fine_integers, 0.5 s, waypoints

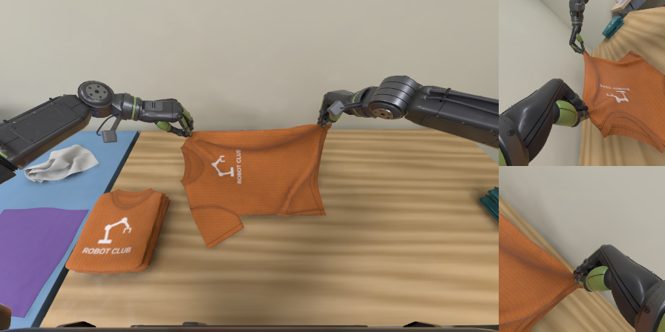R 585 -226 221, 24 5 -97, 94 26 24, 0, tips 16 40 125, 24 51 126, 3 47 125, -13 47 121, -27 49 109. L 557 187 201, 25 -33 -91, -14 92 -37, 0, tips 13 -38 125, 18 -51 126, 3 -48 126, -12 -47 121, -27 -49 109. Base. Head 0 50. Camera 101 0 593, 64 0 -77, 0 -100 0
58494,-22578,22085,18031,23600,2810,0,1633,4008,12505,2419,5115,12598,335,4692,12497,-1285,4714,12140,-2712,4893,10948,55664,18730,20107,-2720,28593,-5353,0,1345,-3770,12515,1828,-5065,12553,290,-4820,12568,-1239,-4692,12148,-2747,-4873,10900,0,0,0,2,8735

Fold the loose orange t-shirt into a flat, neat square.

56990,-22587,30950,16968,23620,3990,0,1856,6883,11188,1884,3358,11834,422,4082,12142,-1282,4795,12191,-2705,4889,10948,55570,18723,28635,-2712,27364,-6425,0,1784,-6704,11234,1963,-3361,11870,467,-3977,12095,-1239,-4686,12148,-2703,-4935,10895,-4,3,0,17,8733
